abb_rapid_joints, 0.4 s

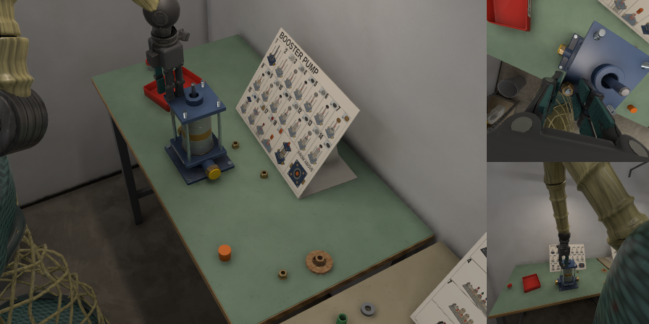R joints 146 -12 -35 135 56 -34 143, 481 -404 241, 0 1 -100, -64 -77 0, 30. Torso joints 705. Base. Camera -584 -813 1112, 69 14 -71, 20 -98 0
MoveAbsJ [145.6,-11.9,-35.2,135.2,56.3,-34.3,143.0], vmax, fine, tool0;
g_MoveTo 29.6;
Set_torso [704.6];
Set_base [0.0,0.0,0.0];

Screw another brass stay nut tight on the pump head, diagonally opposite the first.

MoveAbsJ [147.6,-13.5,-36.6,134.2,52.2,-37.7,145.4], vmax, fine, tool0;
